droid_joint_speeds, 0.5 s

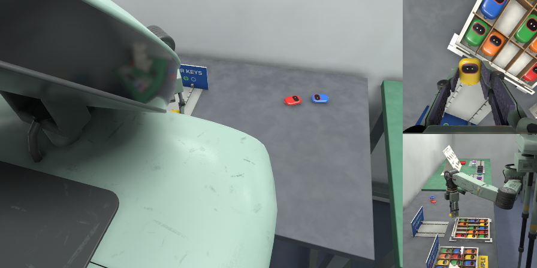R joints -82 94 78 120 80 98 110, 610 153 82, 1 0 -100, -52 86 0, 39. Torso joints 618. Base. Camera 28 -192 736, 60 27 -75, 31 -95 -9

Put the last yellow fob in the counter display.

[-0.47, -0.06, 0.10, 0.17, 0.08, -0.07, 1.26, 0.72, -0.002, 0.000, 0.000, 0.000]
